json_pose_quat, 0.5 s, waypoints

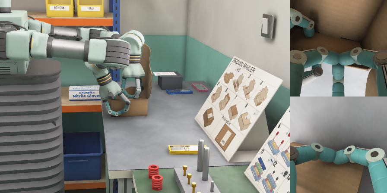R 463 -18 763, 40 -3 -91, -75 56 -35, 7, tips 0 -12 129, 0 -2 131, -18 9 131. L 520 0 822, 0 -16 -99, 75 65 -11, 0, tips 0 8 133, 6 -2 133, -6 -4 130. Base. Camera 214 -1596 1288, 21 94 -27, 98 -21 2
{"right": {"position": [0.463, -0.018, 0.763], "rotation": [0.175, -0.458, 0.865, -0.112], "gripper": 0.007, "thumb": [0.000, -0.012, 0.129], "index": [0.000, -0.002, 0.131], "middle": [-0.018, 0.009, 0.131]}, "left": {"position": [0.520, 0.000, 0.822], "rotation": [0.032, 0.410, 0.908, -0.074], "gripper": 0.000, "thumb": [0.000, 0.008, 0.133], "index": [0.006, -0.002, 0.133], "middle": [-0.006, -0.004, 0.130]}, "base": [0.000, 0.000, 0.000]}

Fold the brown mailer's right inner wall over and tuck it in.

{"right": {"position": [0.464, -0.018, 0.765], "rotation": [0.176, -0.458, 0.864, -0.111], "gripper": 0.011, "thumb": [0.000, -0.018, 0.132], "index": [-0.002, 0.003, 0.131], "middle": [-0.017, 0.010, 0.132]}, "left": {"position": [0.520, 0.001, 0.795], "rotation": [0.029, 0.410, 0.909, -0.072], "thumb": [0.000, 0.006, 0.131], "index": [0.002, 0.000, 0.131], "middle": [-0.004, -0.002, 0.130]}}
